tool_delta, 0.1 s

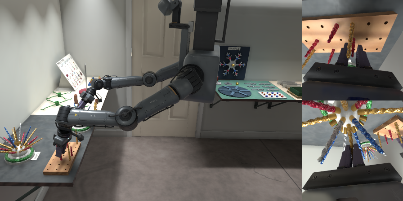R -456 690 1459, -55 69 -47, 65 1 -76, 10. L -452 767 1082, -27 96 7, -23 0 -97, 23. Base. Camera 1594, 1 39 92, 100 -3 0

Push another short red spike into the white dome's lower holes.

R502503502499500501490 L501500500500500500477 B500500500
